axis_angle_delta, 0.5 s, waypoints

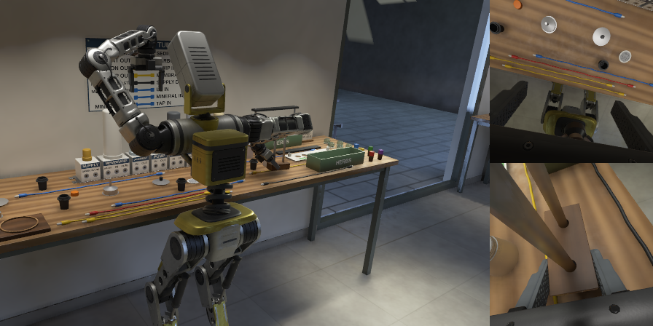R 289 -590 47, -11 -69 -71, -99 15 0, 50. L 331 86 452, 0 0 -100, 0 -100 0, 110. Base. Camera -1235 821 727, 74 -59 -31, -61 -79 7

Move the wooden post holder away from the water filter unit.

right position: -2.3 -8.2 -0.4; rotation: -0.64 -0.25 -0.73 0.7; gripper: 4.4
left position: 0.0 0.0 0.0; rotation: -0.58 -0.81 0.14 0.1
base: 0.0 0.0 0.0
